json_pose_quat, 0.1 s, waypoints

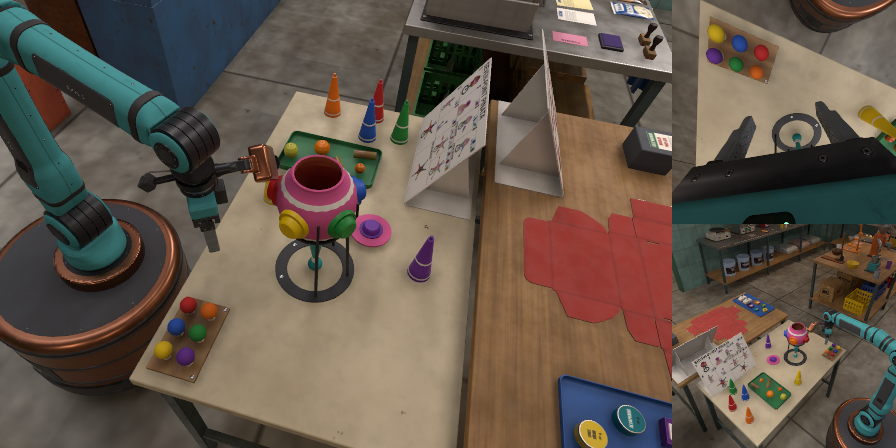R 421 -416 238, 0 0 -100, 1 100 0, 84. Base. Camera 440 -1004 928, 25 59 -77, 94 -33 6
{"arm": {"position": [0.421, -0.416, 0.238], "rotation": [0.002, 0.004, 1.000, 0.000], "gripper": 0.084}, "base": [0.000, 0.000, 0.000]}

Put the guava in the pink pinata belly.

{"arm": {"position": [0.434, -0.376, 0.251], "rotation": [0.000, 0.000, 1.000, 0.000], "gripper": 0.071}}
